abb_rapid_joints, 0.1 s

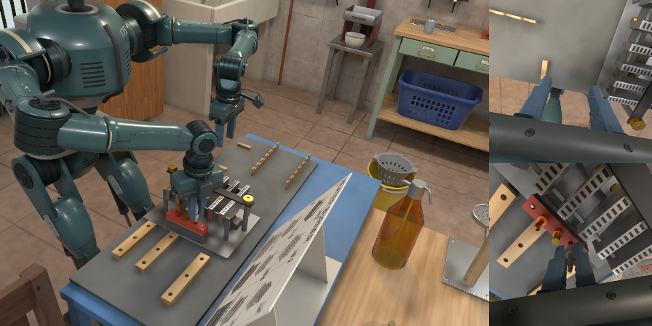R joints 95 30 -106 90 -86 76 89, 495 -126 102, 0 0 -100, 49 87 0, 12. L joints 92 36 -90 108 -88 91 -108, 423 118 168, 0 0 -100, 0 -100 0, 50. Torso joints 389. Base. Camera 901 -760 759, -35 75 -56, 87 48 10
T_ROB_R: MoveAbsJ [94.8,29.6,-106.5,89.7,-85.6,76.1,88.6], vmax, fine, tool0;
T_ROB_R: g_MoveTo 11.7;
T_ROB_L: MoveAbsJ [92.1,36.5,-90.1,108.5,-88.1,90.5,-108.1], vmax, fine, tool0;
T_ROB_L: g_MoveTo 49.8;
Set_torso [388.6];
Set_base [0.0,0.0,0.0];

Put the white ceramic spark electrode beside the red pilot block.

T_ROB_R: MoveAbsJ [94.5,29.7,-106.6,89.6,-85.8,75.9,88.4], vmax, fine, tool0;
T_ROB_R: g_MoveTo 0.0;
Set_base [-0.1,0.1,0.0];
